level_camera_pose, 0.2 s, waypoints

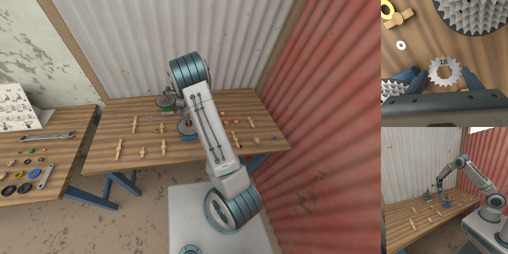R -47 635 626, 0 100 2, 22 -2 98, 75. Base. Head -7 52. Camera 730, 0 79 61, 100 0 0
R488659407500600502522498598075 B500500500 E500500

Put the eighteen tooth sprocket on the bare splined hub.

R489645402502600504550496587063
